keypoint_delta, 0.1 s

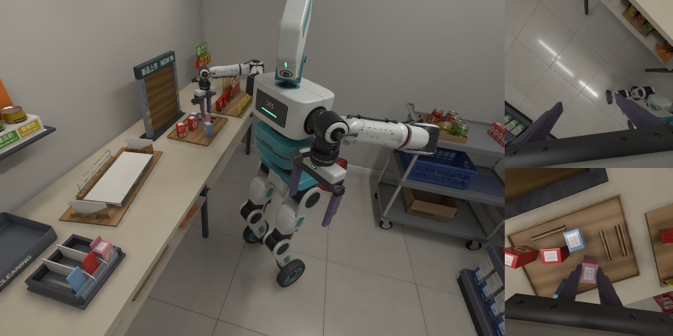R -237 758 1530, 0 100 0, 67 0 74, 35. L 203 544 551, 0 100 0, -56 0 83, 128. Base. Camera 851, 4 60 80, 100 -7 0

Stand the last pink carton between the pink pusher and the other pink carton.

R500462500503500503497500497 L500500500 B500500500
